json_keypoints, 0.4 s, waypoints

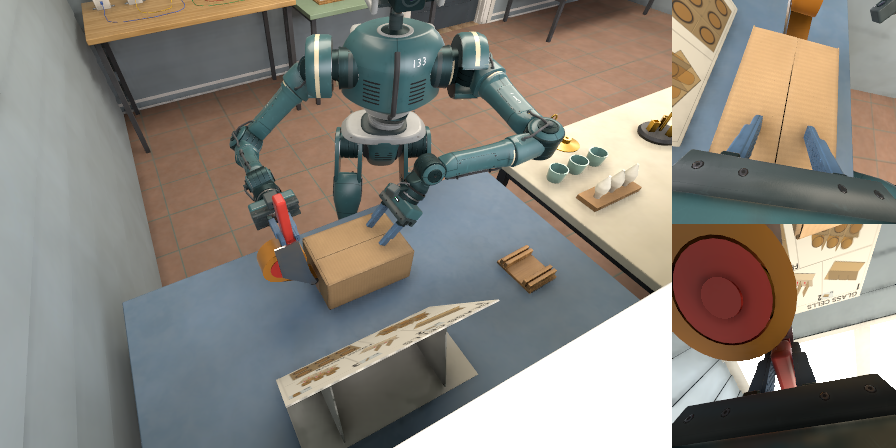R 597 -260 246, 89 45 -1, -45 89 5, 22. L 481 -53 130, 28 -56 -78, -90 -44 0, 59. Base. Camera 1140 -130 891, -67 -3 -74, -2 100 -2
{"right": {"points": [489.9, -313.8, 246.5, 606.6, -278.9, 244.6, 587.9, -241.4, 246.7]}, "left": {"points": [447.4, 14.5, 223.7, 445.2, -70.1, 130.0, 516.0, -35.6, 130.4]}, "base": [0.0, 0.0, 0.000]}

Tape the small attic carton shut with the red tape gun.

{"right": {"points": [488.9, -308.3, 252.6, 600.2, -262.6, 251.2, 591.2, -244.8, 252.9]}, "left": {"points": [447.1, 14.7, 218.0, 443.7, -69.4, 123.6, 515.6, -34.4, 123.8]}, "base": [-0.1, -0.1, 0.000]}
